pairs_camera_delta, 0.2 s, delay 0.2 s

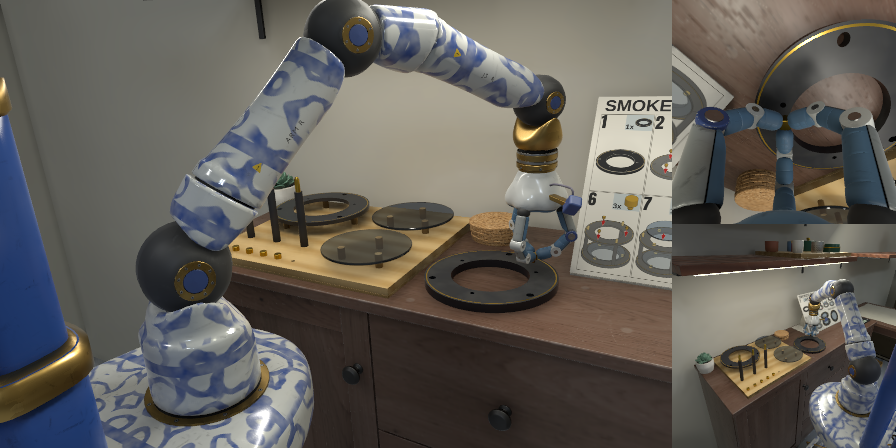R 318 55 952, 8 94 33, -96 -1 26, 8, tips 0 -10 132, 11 7 132, -11 7 132. Base. Camera 431, -9 -94 -33

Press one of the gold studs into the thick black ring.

position x=+2 y=+6 z=+0 rotation rx=+0.0 ry=+0.1 rz=-0.2 grip=+16 thumb thumb_x=+0 thumb_y=+24 thumb_z=-25 index index_x=-31 index_y=-19 index_z=-40 middle middle_x=+31 middle_y=-19 middle_z=-41 | base forward=+0 left=+0 turn_left=+0.0
